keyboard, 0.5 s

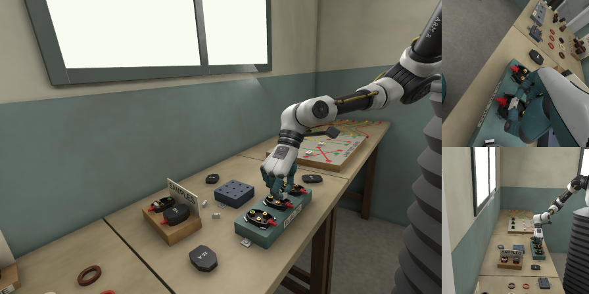R 139 314 505, 0 100 1, -71 0 -71, 9, tips 18 29 107, 18 63 108, 6 45 63, -10 43 56, -22 41 51. Base. Camera 375, -3 30 95, 100 9 0

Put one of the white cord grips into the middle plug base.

> f3 s1 q1 x9
